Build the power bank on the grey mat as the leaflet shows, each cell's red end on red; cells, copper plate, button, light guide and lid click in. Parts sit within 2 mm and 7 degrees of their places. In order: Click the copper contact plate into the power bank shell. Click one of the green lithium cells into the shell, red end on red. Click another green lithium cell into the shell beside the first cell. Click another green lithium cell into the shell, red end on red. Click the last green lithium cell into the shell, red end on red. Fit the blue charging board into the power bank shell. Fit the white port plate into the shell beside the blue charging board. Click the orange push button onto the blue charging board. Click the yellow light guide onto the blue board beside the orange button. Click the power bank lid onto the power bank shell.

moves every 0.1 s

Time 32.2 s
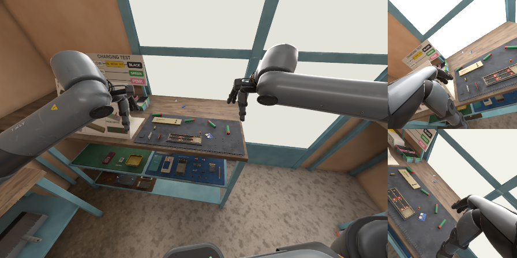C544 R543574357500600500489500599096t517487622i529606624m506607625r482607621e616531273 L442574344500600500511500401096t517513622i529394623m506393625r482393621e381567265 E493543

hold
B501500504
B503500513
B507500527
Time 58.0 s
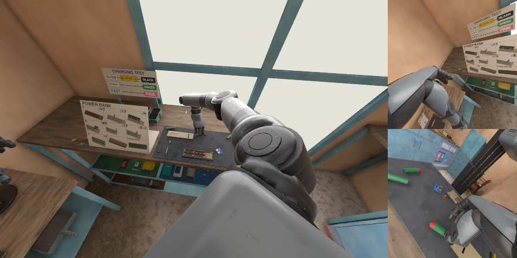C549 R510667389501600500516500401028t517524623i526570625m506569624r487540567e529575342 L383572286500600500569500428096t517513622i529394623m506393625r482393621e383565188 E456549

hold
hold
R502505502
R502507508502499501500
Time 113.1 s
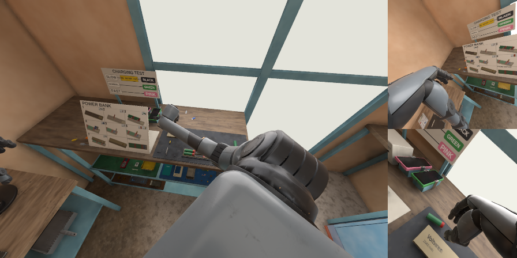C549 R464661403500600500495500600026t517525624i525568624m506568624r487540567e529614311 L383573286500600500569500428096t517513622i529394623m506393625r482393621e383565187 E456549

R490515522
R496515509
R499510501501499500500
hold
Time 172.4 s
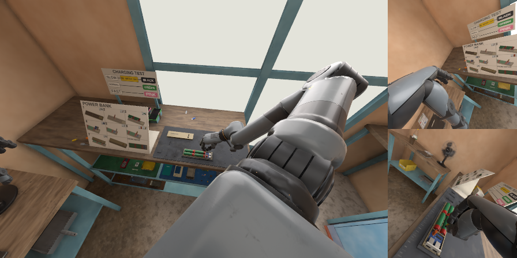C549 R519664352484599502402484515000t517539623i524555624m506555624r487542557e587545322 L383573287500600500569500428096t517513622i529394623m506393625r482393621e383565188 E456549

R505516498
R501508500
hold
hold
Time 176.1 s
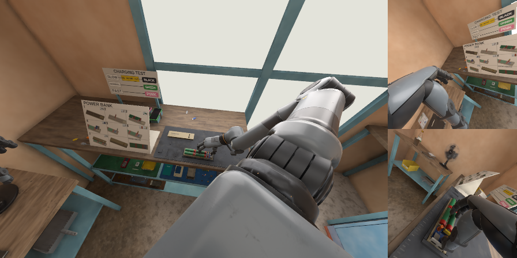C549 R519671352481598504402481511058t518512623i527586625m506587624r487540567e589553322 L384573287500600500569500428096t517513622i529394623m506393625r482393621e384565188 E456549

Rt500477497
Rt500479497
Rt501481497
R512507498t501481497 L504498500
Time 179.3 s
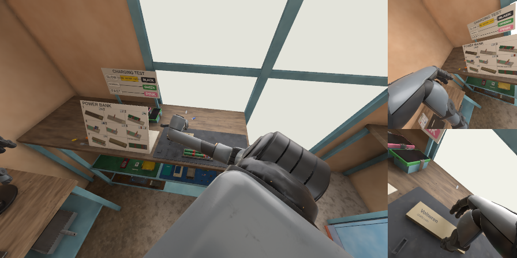C549 R479668390500600499516501599062t517507624i527586625m506586624r487540567e545615308 L383573287500600500569500428096t517513622i529394623m506393625r482393621e382565188 E456549

hold
hold
hold
R495509501
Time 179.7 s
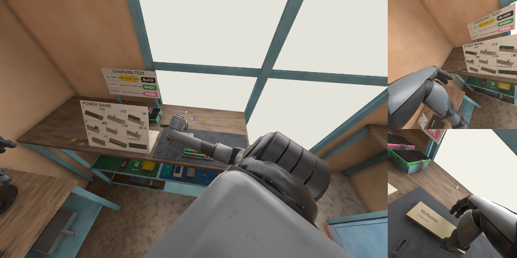C549 R479668389501600499516501599062t517507624i527586625m506586624r487540567e545615307 L383573287500600500569500428096t517513622i529394623m506393625r482393621e383565188 E456549

R490517502
R491519502
R495516501
R498510500
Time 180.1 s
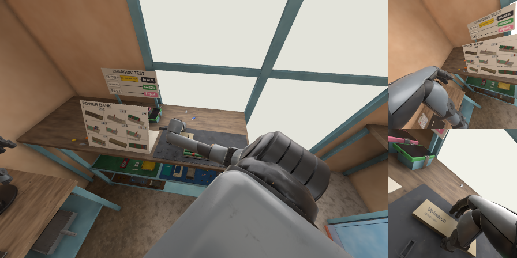C549 R476675390501600499516501599062t517507624i527586625m506586624r487540567e541615308 L383573287500600500569500428096t517513622i529394623m506393625r482393621e383565188 E456549

hold
hold
hold
Rt500502500i500497500m500497500
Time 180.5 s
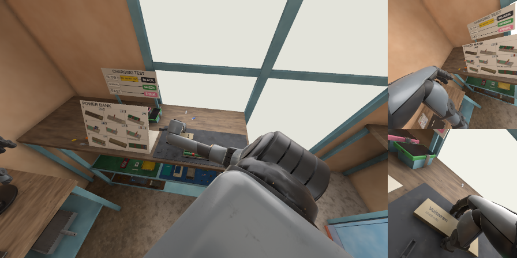C549 R476676390501600499516501599062t517508624i527586625m506586624r487540567e540615308 L383573287500600500569500428096t517513622i529394623m506393625r482393621e382565188 E456549

R500500500t500504500i500495500m500495500
Rt500504500m500495500
Rt500504500i500495500m500495500
Rt500504500i500495500m500495500
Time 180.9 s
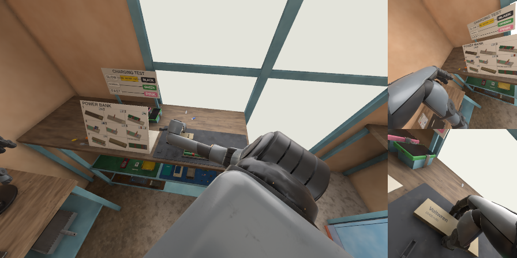C549 R476676390501600499516501599051t517512624i527580625m506580625r487540567e541615308 L383573287500600500569500428096t517513622i529394623m506393625r482393621e383565188 E456549

Rt500504500i500495500m500495500
Rt500504500i500495500m500495500
Rt500499500i500495500m500498500
Rt500506499i500498499m500498499
Rt501518497i500493499m500493498r500500497
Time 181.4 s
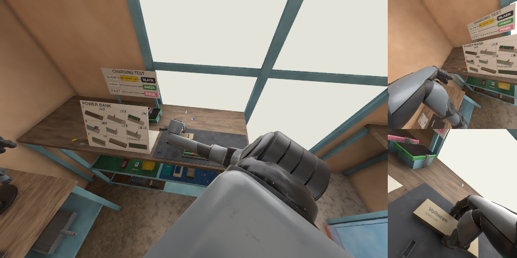C549 R476676390501600499516501599046t517514624i526576624m506576624r487540567e541615308 L383573287500600500569500428096t517513622i529394623m506393625r482393621e383565188 E456549

Rt502529494i499489498m500489497
Rt502529494i499487498m500487497r500500497
Rt503529493i499484497m500485496r500500497
Rm500484496r500500497
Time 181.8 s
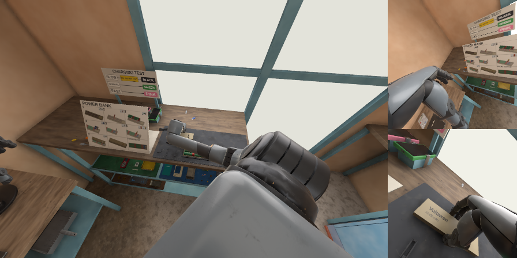C549 R476676390501600499516501599043t516516623i526576625m506576624r487540562e541615308 L383573287500600500569500428096t517513622i529394623m506393625r482393621e383565188 E456549

Rr500500497
Rr500500497
hold
Rr500501498
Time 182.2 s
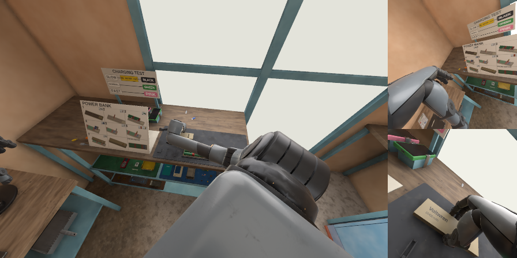C549 R476676390501600499516501599043t516516623i526576625m506576625r487540559e541615308 L383573287500600500569500428096t517513622i529394623m506393625r482393621e383565188 E456549

R500498500
R500491500
R501482499r500501498
R504469495
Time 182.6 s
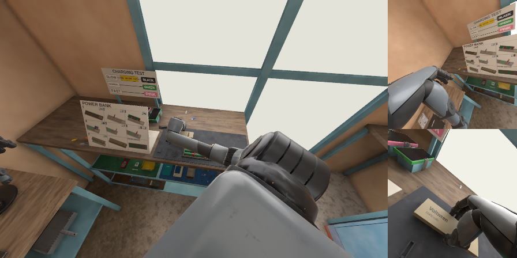C549 R476670390500600499516500599043t516516623i526576625m506576625r487542557e542615308 L383573287500600500569500428096t517513622i529394623m506393625r482393621e383565188 E456549

R509462488
R521472475e530501487
R532487462e540503476
R536496455e543502467
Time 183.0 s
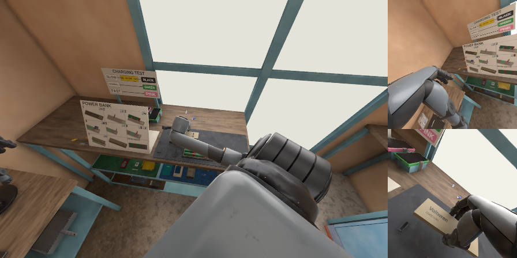C549 R486660377500600500516500599043t516516623i526576625m506576625r487542556e554616302 L383573287500600500569500428096t517513622i529394623m506393625r482393621e383565188 E456549

R537499454e542499464
R536500455
R535502456
R529510463
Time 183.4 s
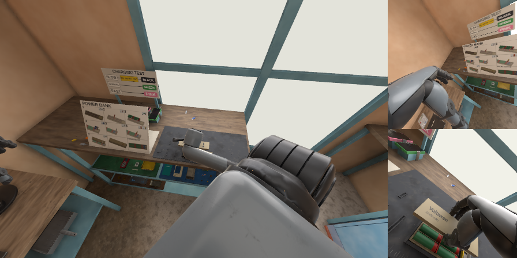C549 R501661358500600500516500599043t516516623i526576625m506576625r487542556e571615285 L383573287500600500569500428096t517513622i529394623m506393625r482393621e383565188 E456549

R522519473500500500500
R513520485e512495487
R505517494e504498497
R501511499
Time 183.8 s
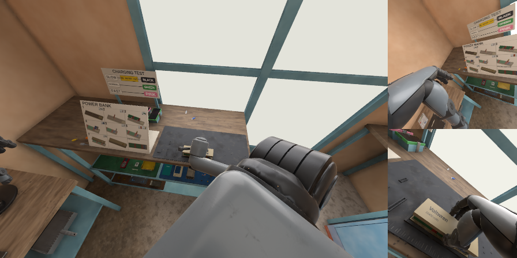C549 R505669353500600500516500599043t516516623i526575625m506576625r487542556e577612278 L383573287500600500569500428096t517513622i529394623m506393625r482393621e382565188 E456549

hold
hold
hold
hold
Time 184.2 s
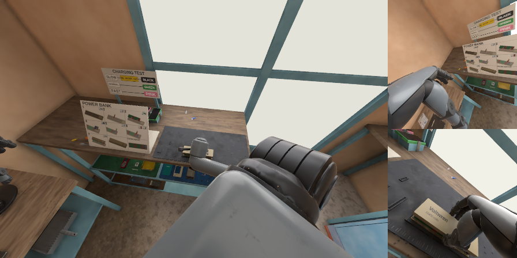C549 R505669353500600500516500599043t516516623i526575625m506576625r487542556e577612278 L383573287500600500569500428096t517513622i529394623m506393625r482393621e382565188 E456549

hold
hold
R499503500498500499500
R499505500497500498500
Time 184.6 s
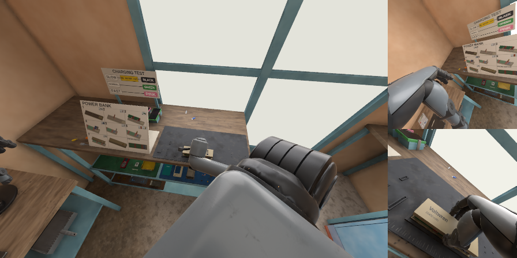C549 R505670353501600498516502599043t516516623i526575625m506576625r487542556e576613278 L383573287500600500569500428096t517513622i529394623m506393625r482393621e382565188 E456549

R498506501497500498500
R498506501497500499500
R499505501
R501504500499500500500
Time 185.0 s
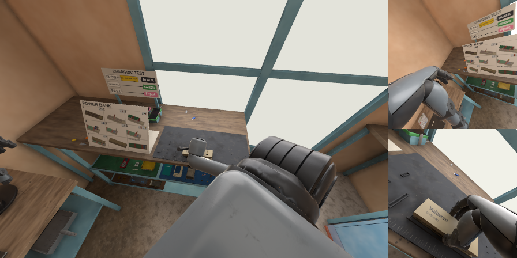C549 R505672353502600495516505599043t516516623i526575625m506576625r487542556e575614280 L383573287500600500569500428096t517513622i529394623m506393625r482393621e383565188 E456549

R501502499t504529493m500485495r500501500
R502501498
R502502497502500500500
R501502498503500500500
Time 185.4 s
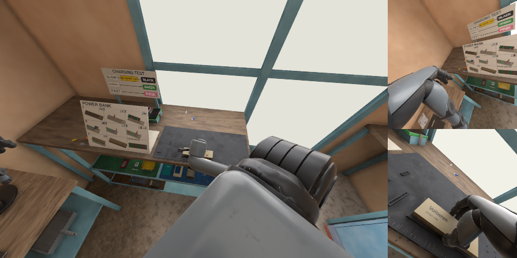C549 R505673352502600497516503599043t518516624i526576625m506575624r486543556e575613279 L383573287500600500569500428096t517513622i529394623m506393625r482393621e383565188 E456549

R499503499503500500500
R499503500503500501500
hold
hold
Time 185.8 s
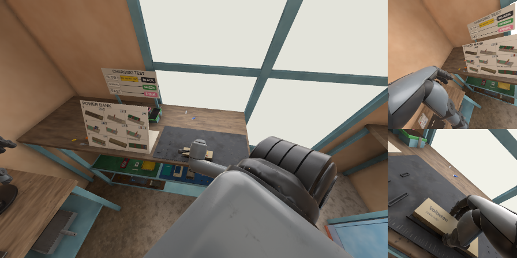C549 R505673353501600500516500599043t517516624i526575625m506575624r486543556e575613278 L383573287500600500569500428096t517513622i529394623m506393625r482393621e382565188 E456549

hold
R500502500
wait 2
R500505500
R500507500499499499500
R500509500
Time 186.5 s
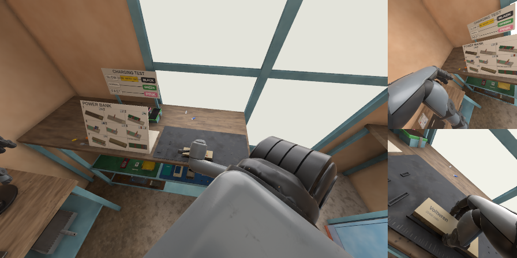C549 R505674353502600500515500599043t517516624i526575625m506575624r486543556e575613279 L383573287500600501569500428096t517513622i529394623m506393625r482393621e382565188 E456549

R500511500
R500511500
hold
R500507500
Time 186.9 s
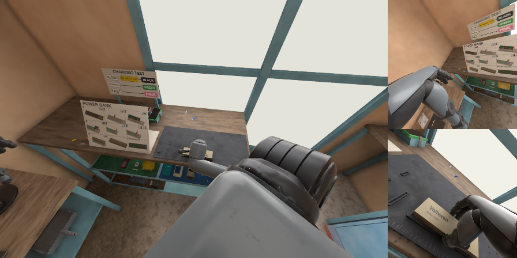C549 R505674353502600500515500599043t517516623i526575624m506575624r486543556e575614279 L383573287500600501569500428096t517513622i529394623m506393625r482393621e382565189 E456549

R500505500
R500503500
R500501500t502530493
R500501500
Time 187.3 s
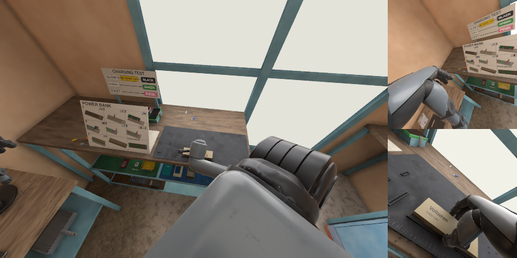C549 R505674353502600499515501599043t517516624i526575624m506575624r486543556e575613278 L383573287500600500569500428096t517513622i529394623m506393625r482393621e382565188 E456549

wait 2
Rt501515498i499492499m500493499
R500501500500499500500t500499500i500499500m500499500
Ri500501500m500501500
Rt500499500i500502500m500501500
Rt500499500i500502500m500502500
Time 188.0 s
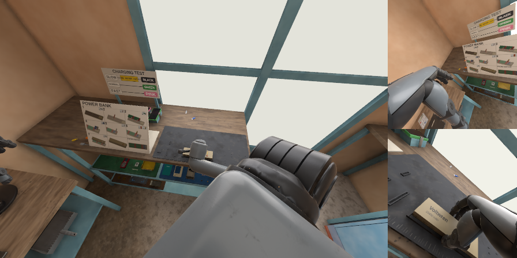C549 R505674353502600499515501599047t517513624i526577625m506577624r486543556e575613278 L383573287500600500569500428096t517513622i529394623m506393625r482393621e382565188 E456549

Rt500498500i500502500m500503500
Rt500493500i501508500m500509500r500499504
Rt500492500i501510500m500510500r500497506
Rr500497507
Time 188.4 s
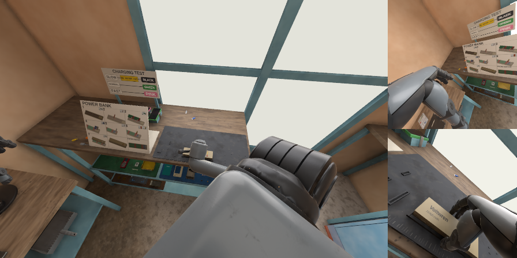C549 R505674353502600499514501599063t517506624i527586625m506586624r487541561e575613278 L383573287500600500569500428096t517513622i529394623m506393625r482393621e383565188 E456549

Rt500498500r500499505
Rr500500504
hold
Rr500500502
hold
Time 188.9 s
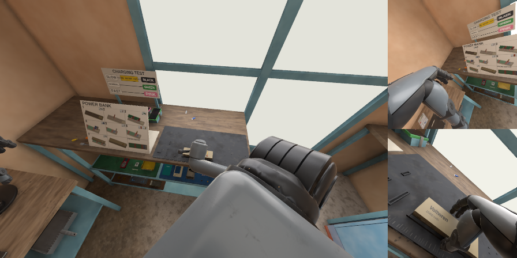C549 R505674353502600499514501599066t517505624i527588625m506588624r487540566e575613278 L383573287500600500569500428096t517513622i529394623m506393625r482393621e383565188 E456549

R500496500
R500489500
R500478500e504497503
R500464500e505496505
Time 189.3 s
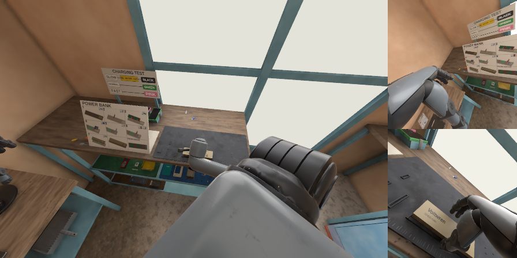C549 R505669353502600499514500599066t517505624i527588625m506588624r487540567e576613278 L383573287500600500569500428096t517513622i529394623m506393625r482393621e383565188 E456549

R500456500e504496505
R500455500e502497506
R500462500e500499506
R500473500e499500505
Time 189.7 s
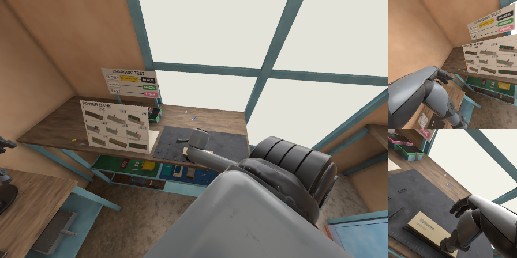C549 R505650353502600499514501599066t517505624i527588625m506588624r487540567e578611281 L383573287500600500569500428096t517513622i529394623m506393625r482393621e382565188 E456549

R500484500e499500504
hold
hold
hold
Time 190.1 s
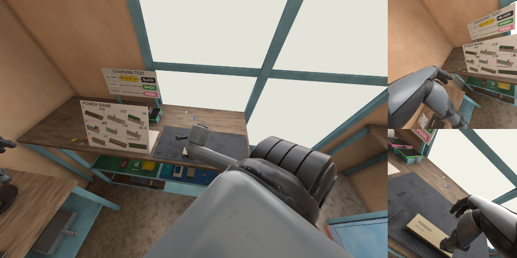C549 R505646353502600499515501599066t517505624i527588625m506588624r487540567e578611281 L383573287500600500569500428096t517513622i529394623m506393625r482393621e383565188 E456549

R500500500
hold
hold
hold
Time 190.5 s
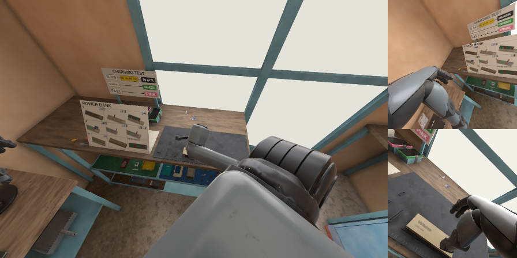C549 R505646353502600499514501599066t517505624i527588625m506588624r487540567e577611282 L383573287500600500569500428096t517513622i529394623m506393625r482393621e383565188 E456549

hold
hold
hold
hold
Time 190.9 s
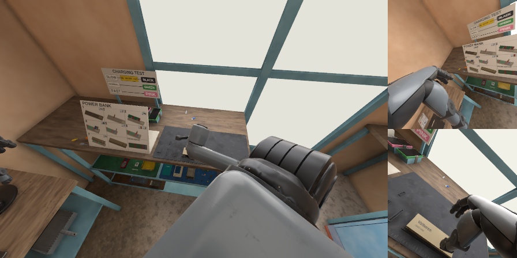C549 R505646353502600499514501599066t517505624i527588625m506588624r487540567e577611282 L383573287500600500569500428096t517513622i529394623m506393625r482393621e383565188 E456549

done
